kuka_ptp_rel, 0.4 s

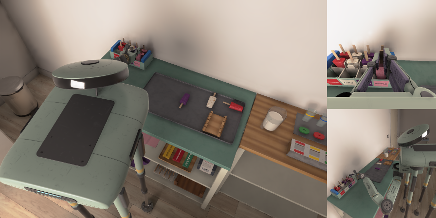R joints -81 78 78 128 -40 -45 132, 813 75 143, 94 -20 -26, -21 -98 0, 9. Torso joints 617. Base. Camera -370 -362 1124, 60 12 -79, 22 -98 2

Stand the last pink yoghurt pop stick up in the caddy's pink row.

PTP_REL {A1 -0.59, A2 -2.35, A3 2.82, A4 0.04, A5 2.97, A6 0.88, A7 0.08}
GRIP(6.5)
